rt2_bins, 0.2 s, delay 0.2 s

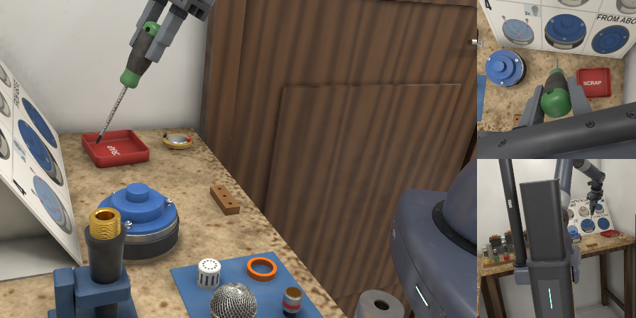R 543 -190 235, 41 18 -90, 70 -69 18, 33. Camera 401 495 392, -1 -91 -42, -99 -3 11

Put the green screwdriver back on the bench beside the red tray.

0 128 122 101 139 126 115 191
